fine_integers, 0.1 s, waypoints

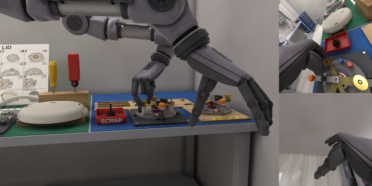R 623 -8 113, 0 0 -100, 100 0 0, 96, tips 15 -12 123, 26 105 124, 5 106 125, -16 106 122, -40 102 103. L 346 407 59, 0 0 -100, 63 78 0, 18, tips 14 -29 125, 22 -64 125, 5 -62 125, -12 -43 56, -28 -40 51. Base. Camera 627 -523 253, -30 94 -17, 95 30 -1
62287,-816,11329,22210,22214,6,9600,1501,-1204,12307,2592,10542,12444,500,10633,12532,-1610,10618,12174,-3972,10202,10318,34561,40712,5888,10457,29596,1,1850,1437,-2913,12450,2193,-6356,12538,500,-6170,12468,-1176,-4268,5558,-2764,-3963,5080,0,0,0

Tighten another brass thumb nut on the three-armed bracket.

62242,-835,11301,22212,22216,-1,9600,1499,-1201,12307,2592,10539,12445,500,10631,12533,-1610,10615,12175,-3972,10200,10320,34458,40714,5865,9837,29802,10,1673,1434,-2899,12452,2193,-6357,12538,500,-6172,12470,-1154,-4183,5623,-2742,-3971,5073,27,33,-7
